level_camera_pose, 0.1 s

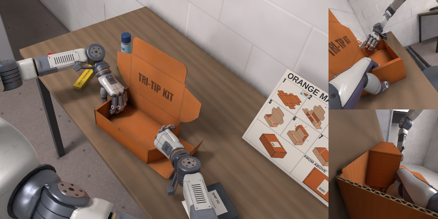R 85 929 734, 28 49 82, -89 -19 41, 0, tips 9 42 122, 21 52 125, 5 54 124, -13 55 123, -28 50 109. L -139 949 863, -1 92 -39, -76 24 60, 5, tips 16 -32 124, 20 -52 123, 4 -53 122, -12 -58 120, -28 -61 109. Base. Camera 1798, 5 73 68, 100 -7 0
R521732434528549582411481541000t500500500i500500500m500500500r500500500l500500500 L465737466499592461424524560005t500500500i500500500m500500500r500500500l500500500 B500500500

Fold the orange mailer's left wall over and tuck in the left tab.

R522736435528547584410482540000t511538477i498476488m500489494r501492497 L466745465497589455421526555000t502475492i500505499m500499501l501501500
